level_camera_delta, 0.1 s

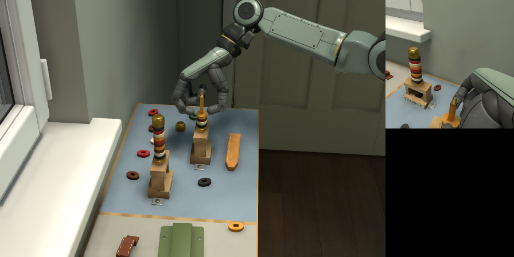R 17 697 1135, 3 88 -47, -100 5 2, 16, tips 22 32 129, 23 80 131, 8 53 86, -13 50 76. Camera 813, 0 54 84, 100 0 0

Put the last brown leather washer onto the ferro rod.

R500500500500500500499t500500500i500500500m500499503r500498503
